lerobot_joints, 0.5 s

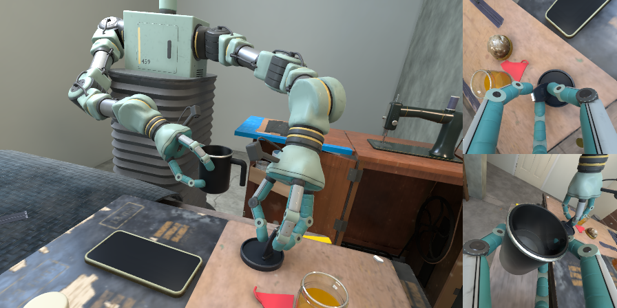R joints 54 -14 -71 63 68 -33 84, 511 364 61, 24 90 -38, 97 -26 0, 67, tips 0 -62 150, 23 20 149, -24 21 149. L joints 74 51 -73 42 -106 67 -142, 676 537 44, 50 -9 -86, -32 -94 -8, 27, tips 0 22 146, 18 -10 146, -18 -10 146. Torso joints 247. Camera 1041 531 305, -92 -21 -34, -25 96 10
{"right_j1.pos": 54.2, "right_j2.pos": -13.9, "right_j3.pos": -70.8, "right_j4.pos": 62.8, "right_j5.pos": 68.1, "right_j6.pos": -32.5, "right_j7.pos": 83.6, "right_grip.pos": 47, "right_thumb_x.pos": 0.0, "right_thumb_y.pos": -62.0, "right_thumb_z.pos": 150.3, "right_index_x.pos": 23.4, "right_index_y.pos": 20.3, "right_index_z.pos": 148.7, "right_middle_x.pos": -24.5, "right_middle_y.pos": 20.7, "right_middle_z.pos": 149.1, "left_j1.pos": 74.0, "left_j2.pos": 50.7, "left_j3.pos": -73.3, "left_j4.pos": 42.2, "left_j5.pos": -106.1, "left_j6.pos": 66.6, "left_j7.pos": -142.1, "left_grip.pos": 19, "left_thumb_x.pos": 0.0, "left_thumb_y.pos": 21.8, "left_thumb_z.pos": 146.1, "left_index_x.pos": 18.3, "left_index_y.pos": -10.5, "left_index_z.pos": 146.0, "left_middle_x.pos": -18.0, "left_middle_y.pos": -10.5, "left_middle_z.pos": 146.0, "t1.pos": 247.4}

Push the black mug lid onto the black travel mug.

{"right_j1.pos": 54.2, "right_j2.pos": -13.8, "right_j3.pos": -70.8, "right_j4.pos": 62.9, "right_j5.pos": 68.1, "right_j6.pos": -32.5, "right_j7.pos": 83.7, "right_grip.pos": 37, "right_thumb_x.pos": 0.0, "right_thumb_y.pos": -30.8, "right_thumb_z.pos": 149.8, "right_index_x.pos": 13.8, "right_index_y.pos": 1.7, "right_index_z.pos": 142.8, "right_middle_x.pos": -13.8, "right_middle_y.pos": 1.5, "right_middle_z.pos": 143.5, "left_j1.pos": 72.3, "left_j2.pos": 51.0, "left_j3.pos": -73.0, "left_j4.pos": 43.9, "left_j5.pos": -106.0, "left_j6.pos": 64.9, "left_j7.pos": -140.3, "left_grip.pos": 19, "left_thumb_x.pos": 0.0, "left_thumb_y.pos": 21.1, "left_thumb_z.pos": 146.6, "left_index_x.pos": 18.8, "left_index_y.pos": -11.2, "left_index_z.pos": 146.4, "left_middle_x.pos": -18.5, "left_middle_y.pos": -11.2, "left_middle_z.pos": 146.4, "t1.pos": 247.4}
